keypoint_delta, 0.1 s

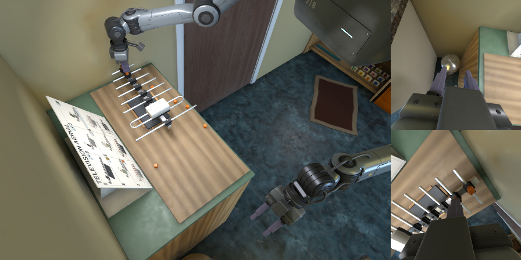R -284 818 842, 0 100 0, -13 0 99, 0. L 224 760 162, -53 77 -36, -57 0 82, 44. Base. Camera 967, 3 84 54, 100 -4 0

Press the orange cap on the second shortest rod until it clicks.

R501501500499500496498500504 L500500500 B500500500
